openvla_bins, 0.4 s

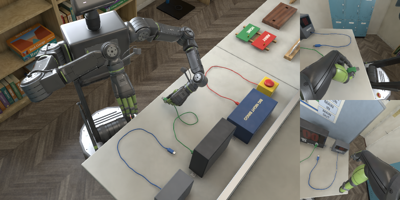R -88 6 1121, -1 61 79, 45 71 -54, 96, tips 15 -12 123, 21 106 124, 4 106 125, -13 107 122, -28 104 102. L 95 -3 1546, -56 22 80, 50 -68 54, 5, tips 15 -33 124, 16 -60 125, 6 -45 63, -10 -42 57, -22 -42 51. Base. Camera 1279, 0 -61 -79

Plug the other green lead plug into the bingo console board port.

128 128 128 128 128 128 255 128 128 128 128 128 128 128 128 128 128 128 128 128 128 128 163 129 115 129 67 49 0 128 128 128 128 128 128 128 128 128 127 127 127 128 128 128 128 128 128
